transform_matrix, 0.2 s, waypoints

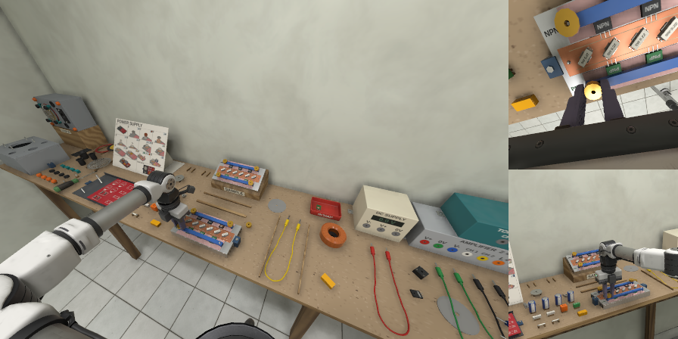R 728 157 56, 0 0 -100, -67 -75 0, 22. Base. Camera 255 -22 629, 78 -21 -59, -25 -97 0
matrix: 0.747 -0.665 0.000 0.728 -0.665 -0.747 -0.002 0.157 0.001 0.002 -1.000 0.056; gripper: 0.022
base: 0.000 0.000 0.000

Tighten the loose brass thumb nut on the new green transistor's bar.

matrix: 0.347 -0.938 -0.002 0.727 -0.938 -0.347 -0.002 0.159 0.001 0.002 -1.000 0.056; gripper: 0.000
